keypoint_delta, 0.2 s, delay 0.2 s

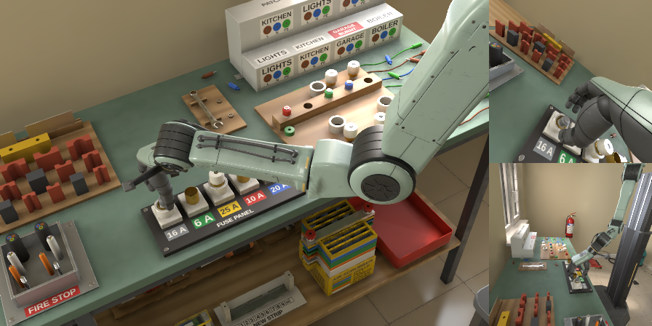R -231 886 790, 0 100 0, -47 0 88, 48, tips 19 22 149, 31 89 150, 8 90 150, -14 51 73. Base. Camera 975, -4 71 70, 100 6 0

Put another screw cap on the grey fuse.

R549444525490499500512499500t501501500i499500500m500499500r500498507
